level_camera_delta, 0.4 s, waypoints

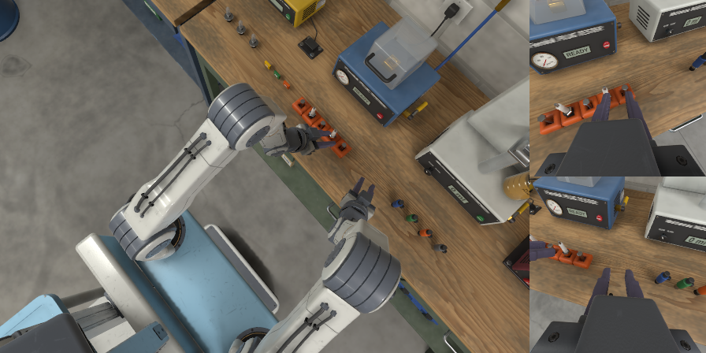R 297 955 189, 43 66 61, 80 3 -60, 24. L 202 985 337, 71 66 25, 38 -6 -93, 25. Camera 1983, 1 98 22, 100 -1 0

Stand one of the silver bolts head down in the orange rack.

R495522507500485496500 L519536493508522498500
